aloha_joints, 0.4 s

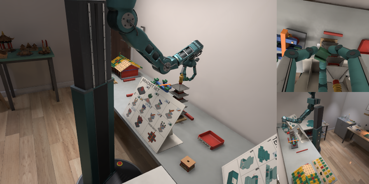R joints -65 41 74 35 -94 124, 249 509 264, 2 -1 -100, 64 -76 2, 31, tips 0 -23 152, 21 12 152, -22 13 152. Torso joints 769. Base. Camera 590 -654 729, -47 76 -45, 83 55 5
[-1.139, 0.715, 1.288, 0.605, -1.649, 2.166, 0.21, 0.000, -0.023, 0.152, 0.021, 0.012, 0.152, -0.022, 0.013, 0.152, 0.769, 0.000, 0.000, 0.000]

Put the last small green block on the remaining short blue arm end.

[-1.337, 0.722, 1.185, 0.615, -1.592, 2.096, 0.11, 0.000, -0.020, 0.151, 0.015, 0.009, 0.150, -0.016, 0.010, 0.150, 0.769, 0.000, 0.000, 0.000]
